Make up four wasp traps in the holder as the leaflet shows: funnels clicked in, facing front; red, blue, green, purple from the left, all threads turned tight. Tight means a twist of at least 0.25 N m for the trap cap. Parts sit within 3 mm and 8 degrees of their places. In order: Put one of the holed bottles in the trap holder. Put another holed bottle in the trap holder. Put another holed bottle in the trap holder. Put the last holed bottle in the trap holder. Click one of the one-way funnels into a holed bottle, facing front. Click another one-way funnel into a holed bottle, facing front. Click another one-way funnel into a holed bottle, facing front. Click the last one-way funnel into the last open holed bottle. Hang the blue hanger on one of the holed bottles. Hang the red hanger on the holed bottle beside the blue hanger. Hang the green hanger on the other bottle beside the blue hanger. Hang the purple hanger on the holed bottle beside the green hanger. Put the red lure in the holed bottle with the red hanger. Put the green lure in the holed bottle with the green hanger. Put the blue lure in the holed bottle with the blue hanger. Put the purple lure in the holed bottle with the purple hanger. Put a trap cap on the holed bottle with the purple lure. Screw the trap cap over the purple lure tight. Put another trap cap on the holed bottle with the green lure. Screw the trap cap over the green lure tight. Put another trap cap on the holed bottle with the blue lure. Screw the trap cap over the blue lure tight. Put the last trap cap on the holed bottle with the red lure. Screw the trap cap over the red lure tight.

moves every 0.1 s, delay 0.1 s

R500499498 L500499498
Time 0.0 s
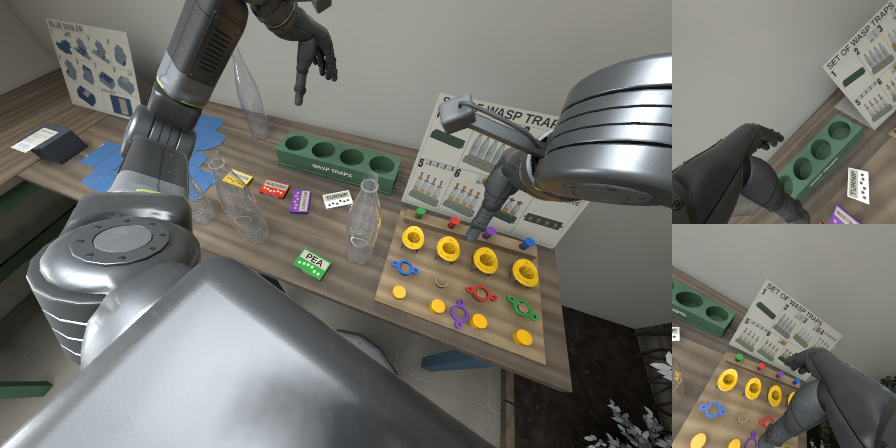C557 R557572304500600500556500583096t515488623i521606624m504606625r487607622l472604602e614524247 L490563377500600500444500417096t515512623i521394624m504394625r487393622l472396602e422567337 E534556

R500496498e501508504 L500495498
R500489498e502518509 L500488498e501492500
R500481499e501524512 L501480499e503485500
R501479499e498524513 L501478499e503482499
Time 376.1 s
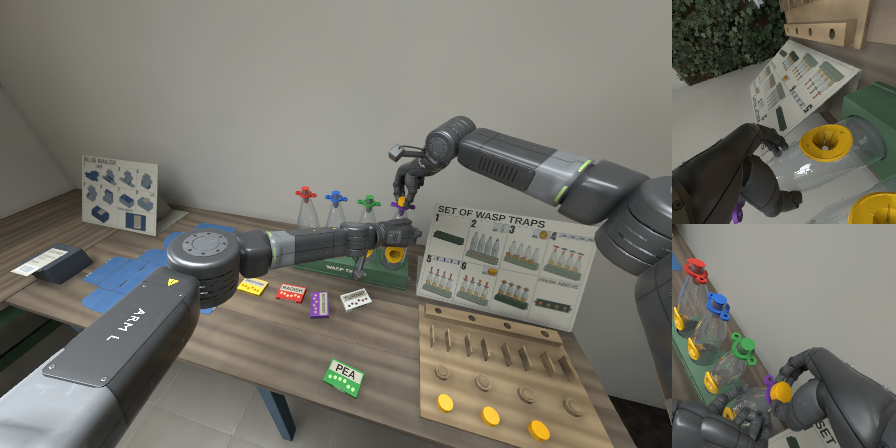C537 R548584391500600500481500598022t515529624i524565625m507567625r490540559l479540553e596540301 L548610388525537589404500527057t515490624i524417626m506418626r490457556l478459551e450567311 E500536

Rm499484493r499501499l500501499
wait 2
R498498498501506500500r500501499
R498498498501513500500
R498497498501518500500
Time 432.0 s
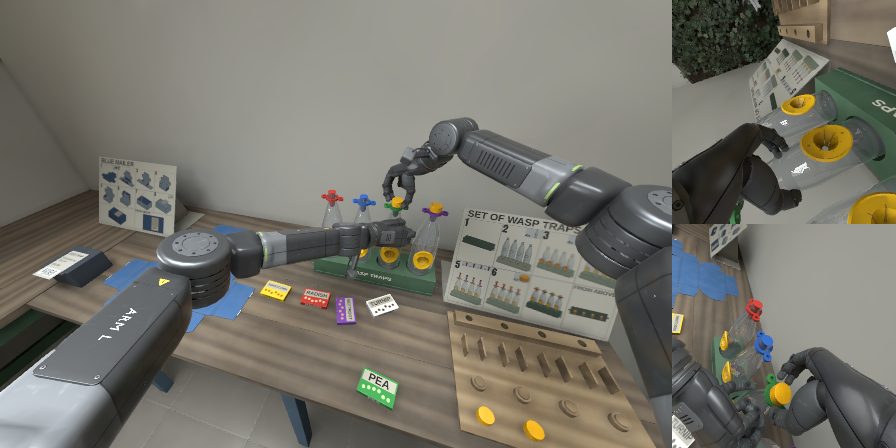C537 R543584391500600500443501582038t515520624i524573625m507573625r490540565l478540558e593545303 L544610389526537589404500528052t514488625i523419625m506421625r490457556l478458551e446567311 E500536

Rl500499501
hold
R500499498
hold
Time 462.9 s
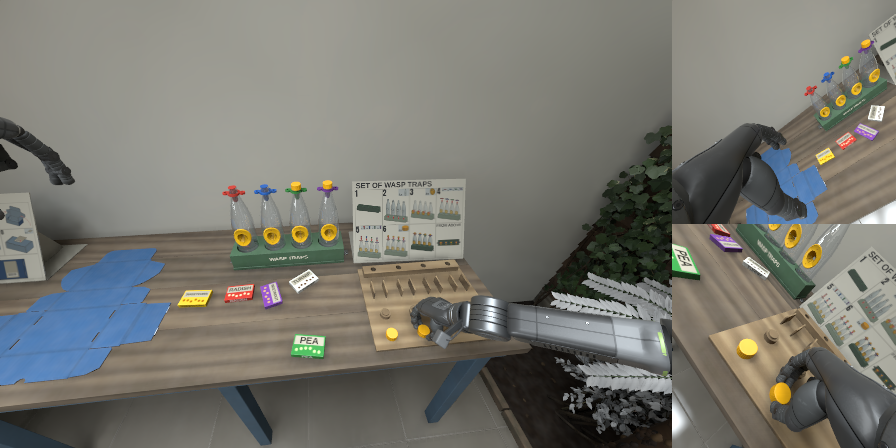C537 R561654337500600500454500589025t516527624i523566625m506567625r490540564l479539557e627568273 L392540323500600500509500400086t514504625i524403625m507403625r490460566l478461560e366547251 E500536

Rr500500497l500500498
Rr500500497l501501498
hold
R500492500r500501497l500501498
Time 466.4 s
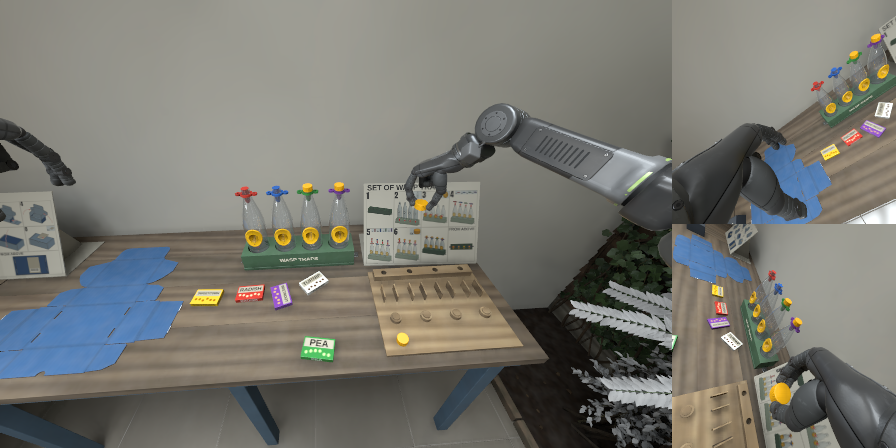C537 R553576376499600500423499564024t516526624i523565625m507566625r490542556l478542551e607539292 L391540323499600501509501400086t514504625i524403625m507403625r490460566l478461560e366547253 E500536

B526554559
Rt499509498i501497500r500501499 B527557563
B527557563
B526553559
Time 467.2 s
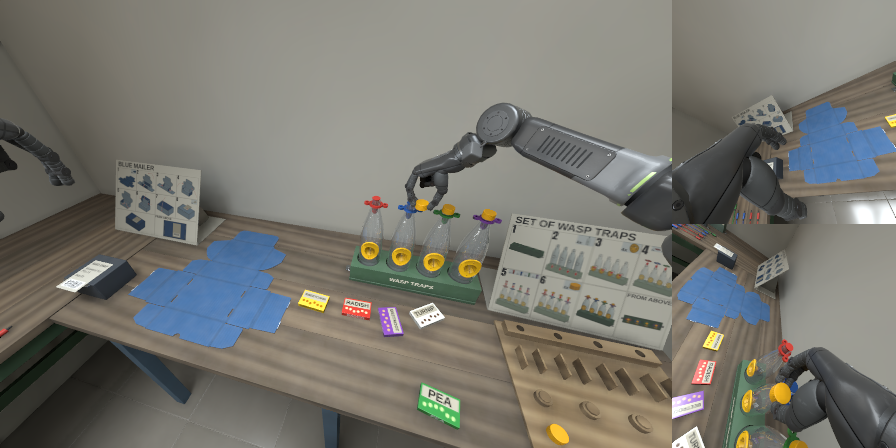C537 R555576375500600500423500564024t515527624i525565625m507566625r490543556l478542551e612538290 L392541322501600500509500400086t514504625i524403625m507403625r490460566l478461560e370547250 E500536

Rt501509498i499498499m499494498
R506499498501500501500
hold
hold
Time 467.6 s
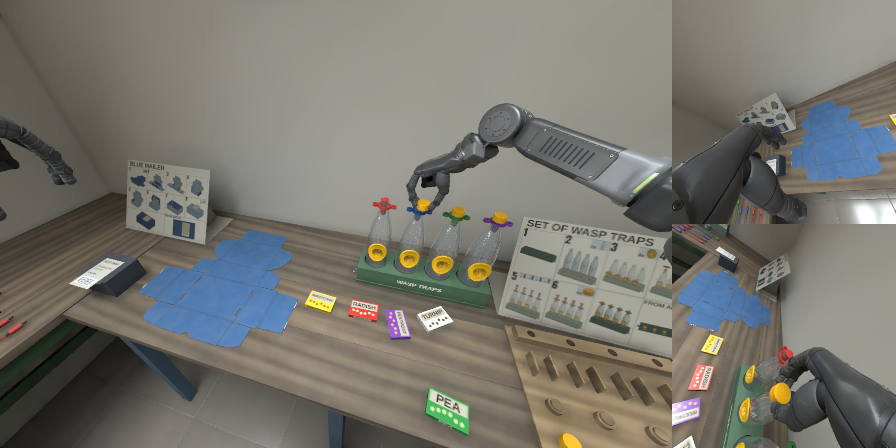C537 R555576376499600500423499564024t515527624i524565625m506566625r490543555l478542551e608539293 L393540323500600500509501400086t514504625i524403625m507403625r490460566l478461560e366547251 E500536

hold
hold
hold
hold
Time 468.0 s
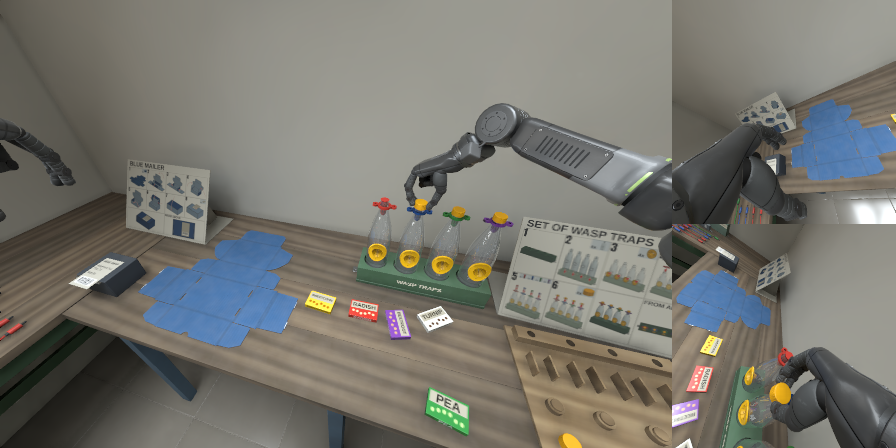C537 R554576376500600500423500564024t515527624i524565625m506566625r490543555l478542551e608539293 L392541323500600500509500400086t514504625i524403625m507403625r490460566l478461560e367547251 E500536

hold
R505484510 L523506504504506503500
R506474523500499500500 L543514510508512506500
R508482534 L557521514510516509500
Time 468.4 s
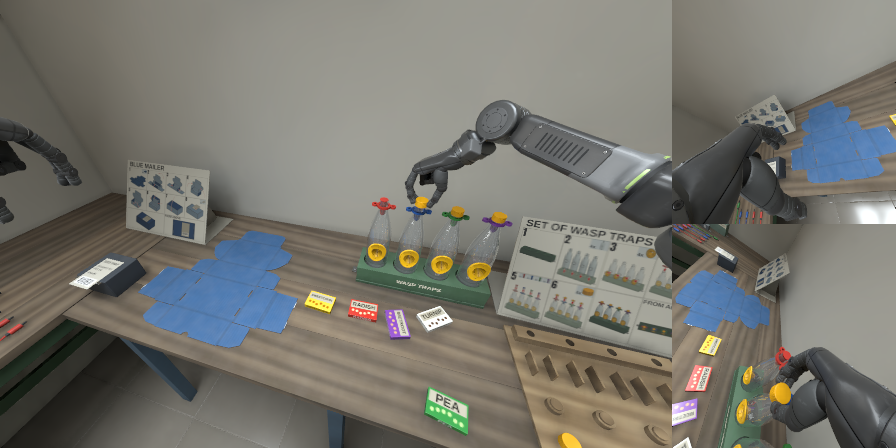C537 R555573378500600501423499564024t515527624i524565625m506566625r490543555l478542551e607538294 L396542324498600503504503400086t514504625i524403625m507403625r490460566l478461560e366548251 E500536

R509504535 L558521515511517509500
R508517528 L559521515511517509500
R506516517500499500500 L559520514511517508500
R504509507 L558520513510516508500e507502522
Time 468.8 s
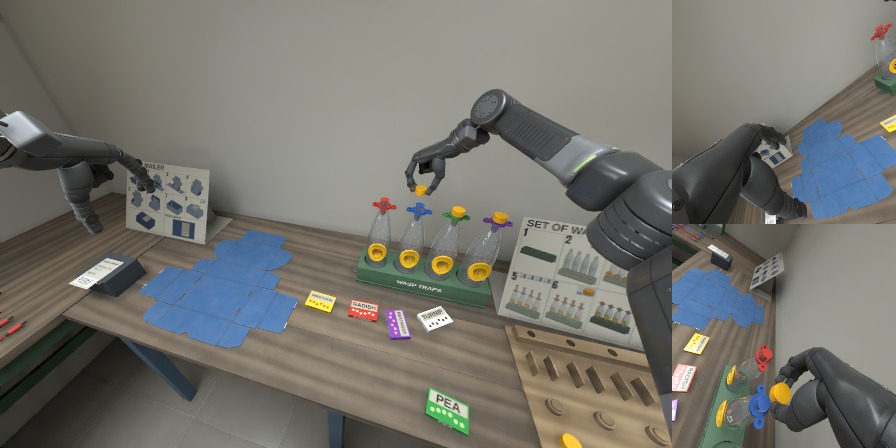C537 R558574390500600500423500563024t515527624i524565625m506566625r490543555l478542551e594539302 L417551331488598518482516403086t514504625i524403625m507403625r490460566l478461560e368549255 E500536

L558520512510516508500e510500526
L558520513511517508500
L557520514511517508500
L556522514511517508500
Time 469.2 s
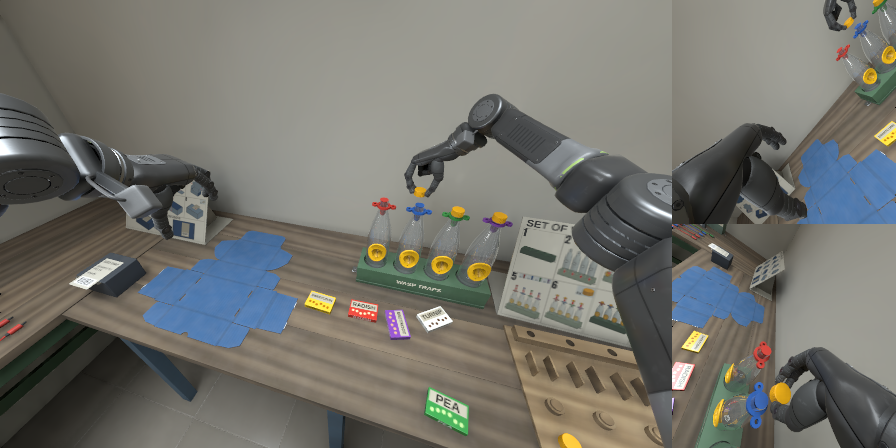C537 R558576391500600500422500563024t515527624i524565625m506566625r490543555l478542551e591541304 L439558337483592534459525412086t514504625i524403625m507403625r490460566l478461560e371550265 E500536

Rt502509498 L556521514511516509500
L556521514511516509500
L557521514511517508500
L556521514510517508500e528511534
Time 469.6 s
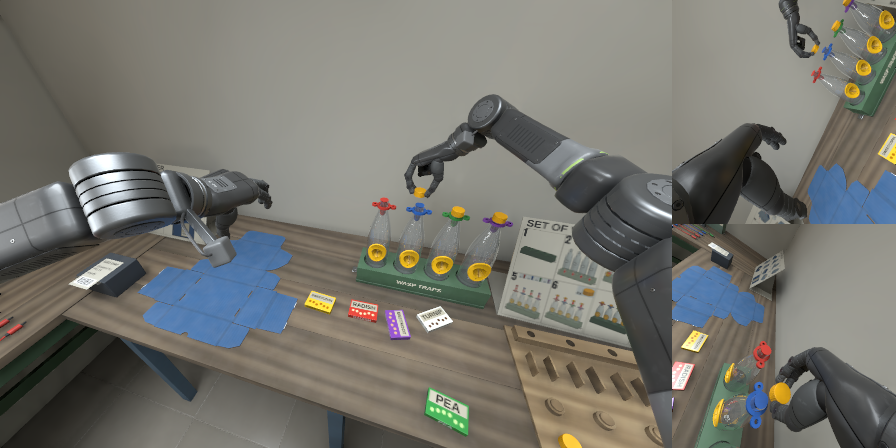C537 R558576391500600500422500563024t516527624i524566625m506566625r490543555l478542551e591541304 L460567343482584550438530427086t514504625i524403625m507403625r490460566l478461560e379553279 E500536

L555521513510516508500e529511532
L555521513511516509500e532511531
L555521514511517508500
L555521515511517508500
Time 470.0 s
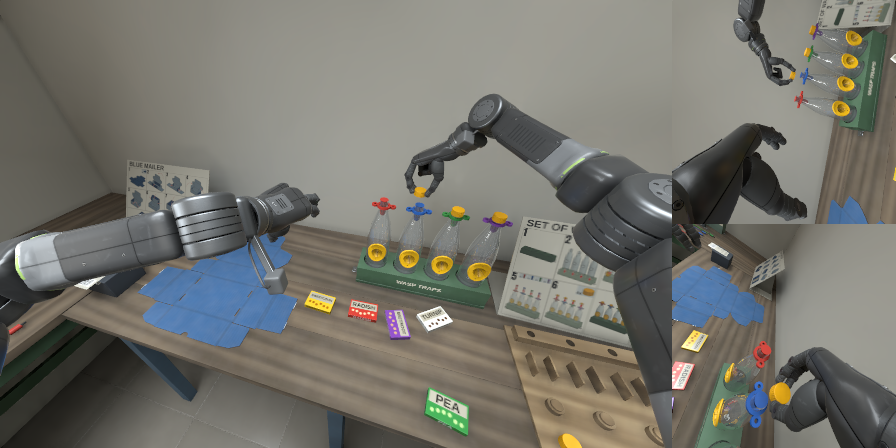C537 R558576391500600500422500563024t517527624i524566625m506566625r490543555l478542551e591541304 L481575349485575565421531447086t514504625i524403625m507403625r490460566l478461560e390557292 E500536

Rt499509498i499497499 L555522515511517508500
L554522514511516509500
L554522514511516509500e537511520
L554520514511517508500e538507518
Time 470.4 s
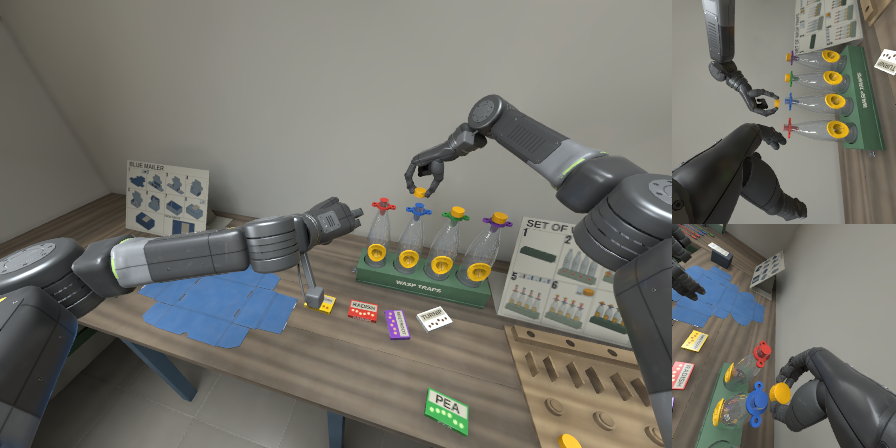C537 R558576391500600500422500563024t516527624i523566625m506566625r490543555l478542551e591541303 L502583356493564577408526469086t514504625i524403625m507403625r490460566l478461560e404563301 E500536

L553521515510517508500
L553521515510517508500
L553521516510517508500
L553521516511517508500
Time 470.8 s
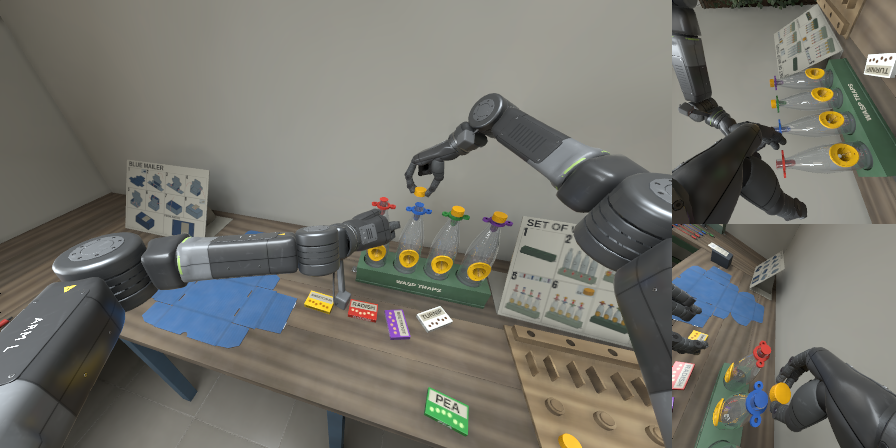C537 R558576391500600500422500563024t516527624i523566625m506566625r490543555l478542551e591541303 L524591362504553585402518493086t514504625i524403625m507403625r490460566l478461560e418566307 E500536

L552521516511516508500
L552521516511516508500
L550519516510516508500
L539514513508513506500
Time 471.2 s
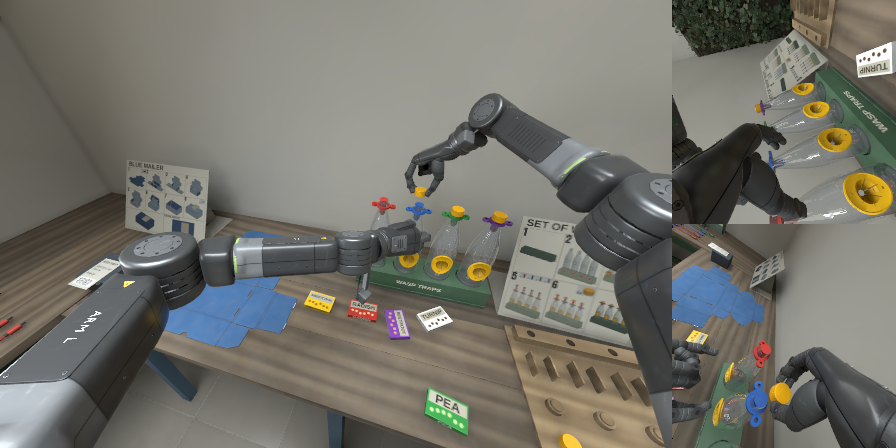C537 R558576391500600500422500563024t516527624i523566625m506566625r490543555l478542551e591541303 L545599368518542589402506516086t514504625i524403625m507403625r490460566l478461560e435568311 E500536

L524508508505508504500
L510503504502504501500
hold
hold
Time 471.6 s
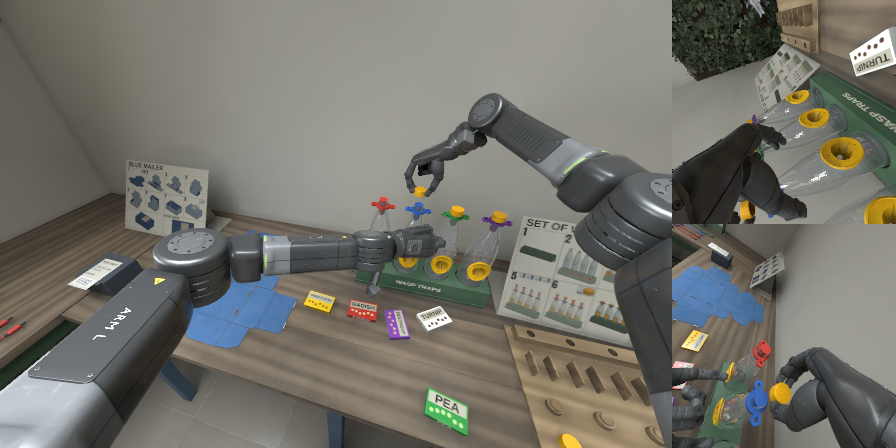C537 R558576391499600500422500563024t516527624i523566625m506566625r490543555l478542551e591541303 L554602371525537589404500527086t514504625i524403625m507403625r490460566l478461560e446567312 E500536

hold
hold
Rt498509498
hold
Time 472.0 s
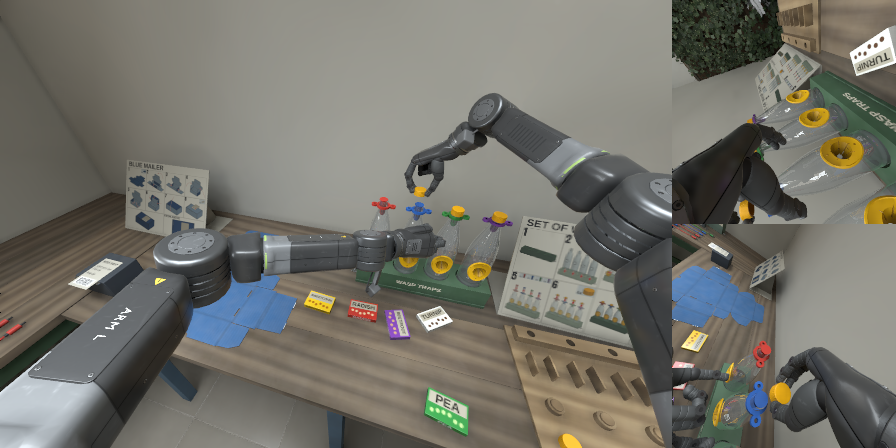C537 R558576391499600500422500563024t516527624i523566625m506566625r490543555l478542551e591541303 L554602372525537589404500527086t514504625i524403625m507403625r490460566l478461560e446567312 E500536

hold
hold
hold
R498498498 L498498498
R497498498 L496498498
